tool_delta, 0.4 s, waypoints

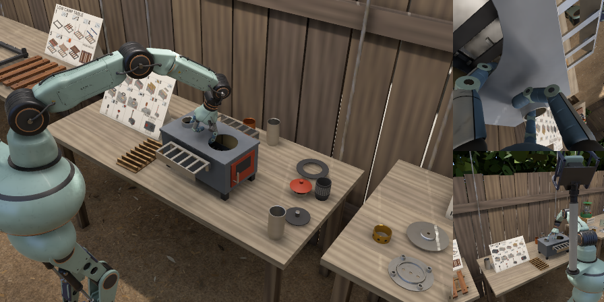R -118 1044 1583, -38 92 12, -89 -39 21, 81, tips 0 -60 148, -15 -9 114, -55 39 148. Base. Camera 1902, 0 58 81, 100 0 0

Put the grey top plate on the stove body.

R499501499501500500492t500496503i500500500m496487504 B500500500
